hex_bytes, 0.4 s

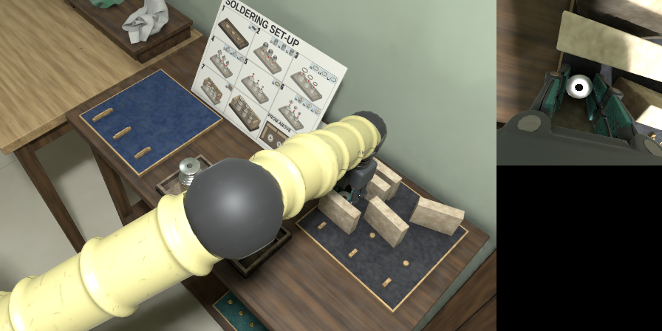R 236 935 622, 0 100 0, 67 0 -75, 37. Camera 977, 0 79 61, 100 0 0

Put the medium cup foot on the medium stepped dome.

7F680D675800800800B24
